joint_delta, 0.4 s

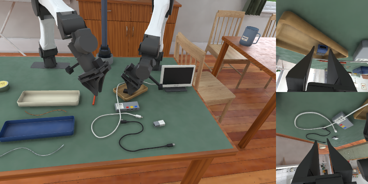R joints 33 26 76 45 74 -24, 450 -14 119, 28 50 -82, -87 49 0, 24. L joints 21 10 119 50 56 -88, 316 136 19, -19 -54 -82, 94 -33 0, 36. Camera 1010 39 558, -78 15 -61, 11 99 9

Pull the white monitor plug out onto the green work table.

L493488457582500481500
